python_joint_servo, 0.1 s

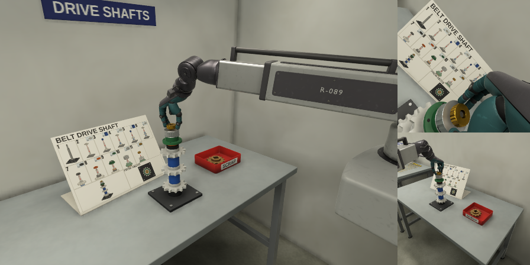R joints -29 95 107 -15 -60 13, 668 312 304, 4 -13 -99, 95 30 0, 40, tips 15 20 122, 23 75 123, 6 75 123, -9 31 77, -18 32 68. Torso joints 693. Base. Camera -82 680 560, 79 -51 -33, -55 -84 -1
arm.servo_j([-0.514, 1.659, 0.107, -0.263, -1.053, 0.220])
arm.gripper.move(0.040)
arm.move_thumb(0.015, 0.020, 0.122)
arm.move_index(0.023, 0.075, 0.123)
arm.move_middle(0.006, 0.075, 0.123)
arm.move_ring(-0.009, 0.031, 0.077)
arm.move_little(-0.018, 0.032, 0.068)
torso.move(0.693)
base.move(0.000, 0.000, 0.000)

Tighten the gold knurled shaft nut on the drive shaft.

arm.servo_j([-0.417, 1.657, 0.105, 0.151, -1.010, -0.440])
arm.gripper.move(0.039)
arm.move_ring(-0.009, 0.032, 0.078)
arm.move_little(-0.018, 0.032, 0.070)
